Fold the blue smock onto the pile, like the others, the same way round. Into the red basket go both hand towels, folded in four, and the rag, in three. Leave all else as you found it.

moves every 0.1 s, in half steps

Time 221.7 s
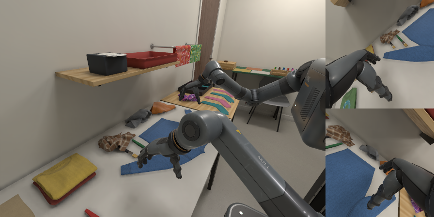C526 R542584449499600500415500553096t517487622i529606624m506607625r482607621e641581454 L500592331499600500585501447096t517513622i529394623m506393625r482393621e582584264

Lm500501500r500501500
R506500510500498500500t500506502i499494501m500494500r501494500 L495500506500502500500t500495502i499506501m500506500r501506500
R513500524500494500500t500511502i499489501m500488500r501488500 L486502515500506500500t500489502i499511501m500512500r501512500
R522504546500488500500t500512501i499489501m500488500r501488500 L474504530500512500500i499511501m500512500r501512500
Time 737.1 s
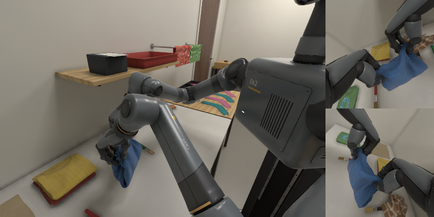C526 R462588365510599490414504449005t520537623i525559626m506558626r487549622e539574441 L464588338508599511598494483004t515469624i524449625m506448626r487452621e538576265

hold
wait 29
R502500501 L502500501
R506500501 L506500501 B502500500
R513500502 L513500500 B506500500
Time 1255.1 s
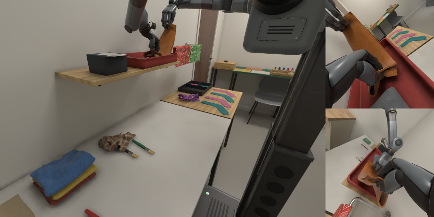C526 R510482520494600504446500416000t516542621i525559625m506558624r487553621e601452510 L487522484499600509447507416002t517459621i525441624m506440624r487445621e496450382

hold
Ri498476489r500499500
hold
R499504497t506533481m500488495
R499508497 L500502500497500501500
R498514495501500498500 L500504500
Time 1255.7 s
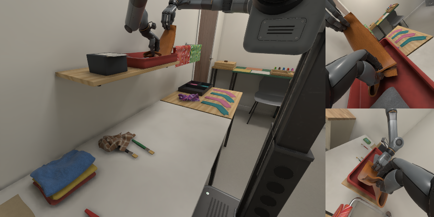C526 R510483520494600504446500416000t516542621i525559625m506558624r487552621e601452510 L487523484499600508446506416002t517459621i525441624m506440624r487445621e496450382

R495520491504500497500 L500506500497500501500
R494522490 L499508502496500503500
R492520489503500499500 L499508502496500503500
R493520488504500497500 L500506500497500501500i498523490
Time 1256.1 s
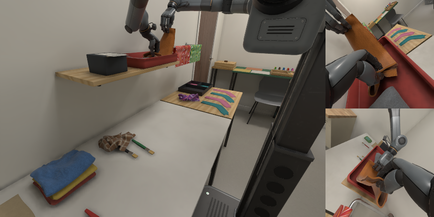C526 R508488518496600506446503416000t516542621i525559625m506558624r487552621e601453510 L487524484498600506446504416002t517459621i525442624m506440624r487445621e497450384

R494520486504500496500 L500506500496500500500
R492518485505500494500 L500506500m500514494
R490516484507500495500 L502506501496500503500t506466481r500502500
R491514487506500496500m500487495 L502508501496500503500i498523489
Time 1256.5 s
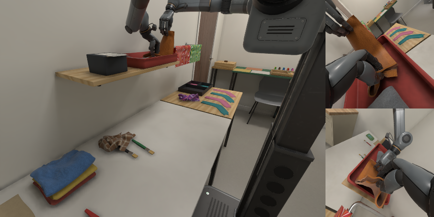C526 R506492515500599511447509416000t516542621i525559625m506557624r487552621e599454510 L487526485497600503447501416002t517460622i524442624m506441624r487446622e498451385

R495510488504500497500
R496504494i498476489 L500502500m500514494
Rm500488494r500499500 Lt506465480
R500500500t507534481 Lr500502499
Ri498476489m500487494
